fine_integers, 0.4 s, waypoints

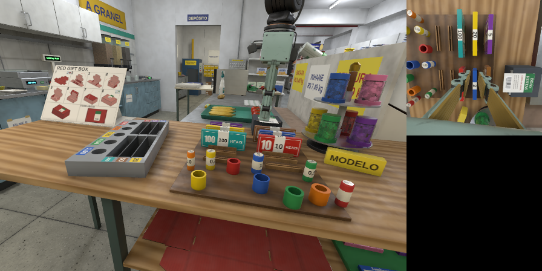R 843 -573 138, -1 2 -100, 99 -14 -1, 26. Camera 189 -479 275, 92 17 -34, 20 -98 4
84346,-57294,13777,-23550,-20550,-83,2599

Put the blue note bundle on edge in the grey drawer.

84570,-62230,11428,-22307,-22173,51,2598
